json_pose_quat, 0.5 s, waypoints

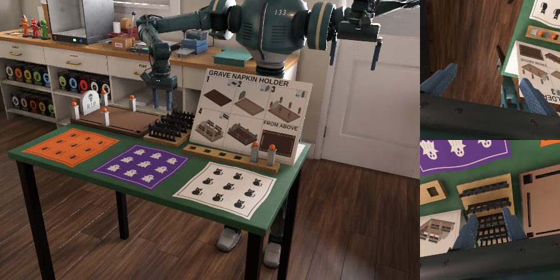R 443 -279 143, -1 0 -100, 2 -100 0, 44. L 374 371 374, 0 0 -100, 0 -100 0, 110. Base. Camera 1599 457 634, -82 -38 -42, -43 90 2
{"right": {"position": [0.443, -0.279, 0.143], "rotation": [0.001, 1.000, 0.010, -0.007], "gripper": 0.044}, "left": {"position": [0.374, 0.371, 0.374], "rotation": [0.001, -1.000, -0.001, 0.000], "gripper": 0.110}, "base": [0.000, 0.000, 0.000]}

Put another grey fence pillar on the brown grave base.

{"right": {"position": [0.467, -0.085, 0.144], "rotation": [-0.001, 1.000, 0.014, -0.003]}, "left": {"position": [0.374, 0.371, 0.373]}}
